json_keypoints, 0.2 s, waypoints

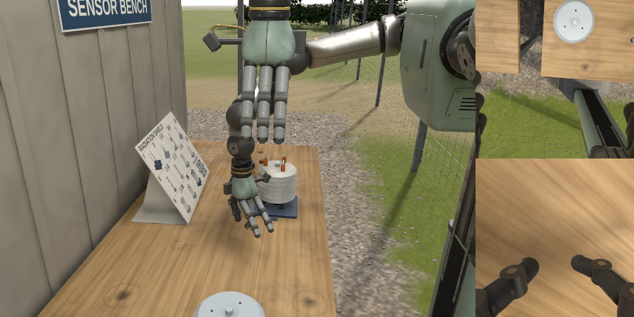R 535 -15 77, -3 3 -100, -68 73 4, 29, tips 0 -24 144, 23 103 129, 0 23 146, -23 103 129. L 449 354 495, 0 -1 -100, 0 -100 1, 126, tips 0 76 145, 23 -74 147, 0 -74 147, -23 -74 147. Base. Camera 409 933 660, 14 -92 -38, -99 -15 0
{"right": {"points": [538.8, -18.2, 196.7, 552.1, -33.3, 75.8, 518.7, 2.9, 77.7], "thumb": [0.0, -24.1, 144.4], "index": [23.0, 102.6, 129.1], "middle": [0.0, 22.8, 146.2], "ring": [-23.0, 102.6, 128.9]}, "left": {"points": [448.8, 355.0, 615.4, 448.5, 281.3, 495.8, 448.7, 427.3, 495.0], "thumb": [0.0, 75.7, 144.9], "index": [23.0, -74.0, 146.6], "middle": [0.0, -74.0, 146.6], "ring": [-23.0, -74.0, 146.6]}, "base": [0.0, 0.0, 0.000]}

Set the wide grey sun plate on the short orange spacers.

{"right": {"points": [539.4, -17.3, 188.2, 553.1, -31.7, 67.3, 520.0, 4.9, 69.3], "thumb": [0.0, -24.3, 144.3], "index": [23.0, 102.5, 129.4], "middle": [0.0, 22.4, 146.2], "ring": [-23.0, 102.4, 129.2]}, "left": {"points": [448.6, 354.4, 615.7, 448.3, 280.7, 496.1, 448.5, 426.8, 495.3]}, "base": [0.1, 0.0, 0.000]}
